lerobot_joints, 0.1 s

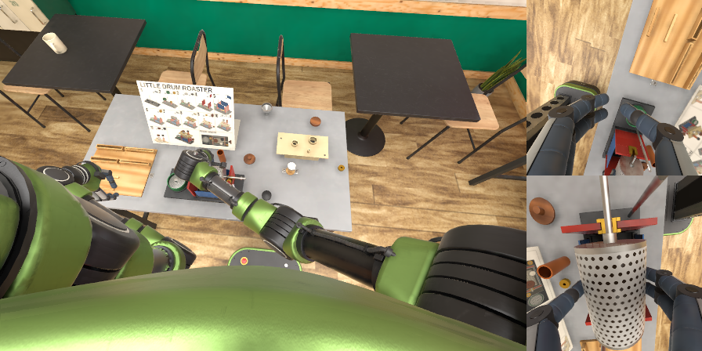R joints -59 28 62 -36 -71 -114, 434 256 141, 0 0 -100, -100 0 0, 73, tips 0 -45 145, 12 45 146, -12 45 147. L joints 64 -1 117 31 -89 134, 306 558 232, 0 0 -100, 98 19 0, 15, tips 0 17 145, 12 -16 147, -12 -16 147. Torso joints 782. Base. Camera 92 9 957, 40 4 -91, 10 -100 0
{"right_j1.pos": -59.2, "right_j2.pos": 28.0, "right_j3.pos": 62.0, "right_j4.pos": -35.6, "right_j5.pos": -70.7, "right_j6.pos": -114.4, "right_grip.pos": 58, "right_thumb_x.pos": 0.0, "right_thumb_y.pos": -45.1, "right_thumb_z.pos": 145.1, "right_index_x.pos": 11.5, "right_index_y.pos": 45.3, "right_index_z.pos": 146.4, "right_middle_x.pos": -11.5, "right_middle_y.pos": 45.2, "right_middle_z.pos": 146.6, "left_j1.pos": 64.4, "left_j2.pos": -1.0, "left_j3.pos": 116.9, "left_j4.pos": 31.2, "left_j5.pos": -89.3, "left_j6.pos": 133.5, "left_grip.pos": 12, "left_thumb_x.pos": 0.0, "left_thumb_y.pos": 16.6, "left_thumb_z.pos": 145.1, "left_index_x.pos": 11.5, "left_index_y.pos": -15.7, "left_index_z.pos": 146.7, "left_middle_x.pos": -11.5, "left_middle_y.pos": -15.6, "left_middle_z.pos": 146.9, "t1.pos": 782.3, "forward.pos": 0.0, "left.pos": 0.0, "turn_left.pos": 0.0}

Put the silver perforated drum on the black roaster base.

{"right_j1.pos": -59.3, "right_j2.pos": 27.7, "right_j3.pos": 61.5, "right_j4.pos": -36.0, "right_j5.pos": -69.5, "right_j6.pos": -113.4, "right_grip.pos": 46, "right_thumb_x.pos": 0.0, "right_thumb_y.pos": -17.9, "right_thumb_z.pos": 140.3, "right_index_x.pos": 11.5, "right_index_y.pos": 22.3, "right_index_z.pos": 143.5, "right_middle_x.pos": -11.5, "right_middle_y.pos": 22.3, "right_middle_z.pos": 143.7, "left_j1.pos": 64.4, "left_j2.pos": -1.0, "left_j3.pos": 116.9, "left_j4.pos": 31.3, "left_j5.pos": -89.3, "left_j6.pos": 133.5, "left_grip.pos": 12, "left_thumb_x.pos": 0.0, "left_thumb_y.pos": 16.4, "left_thumb_z.pos": 145.0, "left_index_x.pos": 11.5, "left_index_y.pos": -15.8, "left_index_z.pos": 146.7, "left_middle_x.pos": -11.5, "left_middle_y.pos": -15.5, "left_middle_z.pos": 147.0, "t1.pos": 782.4, "forward.pos": 0.0, "left.pos": 0.2, "turn_left.pos": 0.0}
